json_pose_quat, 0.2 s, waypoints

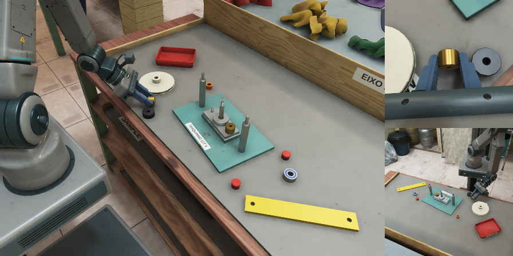R 454 72 35, 50 -50 -71, -71 -70 0, 28. Base. Camera 15 -579 661, 50 51 -70, 71 -70 0
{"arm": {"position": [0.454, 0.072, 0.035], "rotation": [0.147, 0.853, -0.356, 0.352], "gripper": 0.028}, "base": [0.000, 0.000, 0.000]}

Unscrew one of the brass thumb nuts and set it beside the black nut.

{"arm": {"position": [0.456, 0.070, 0.056], "rotation": [0.140, 0.853, -0.381, 0.329], "gripper": 0.000}}
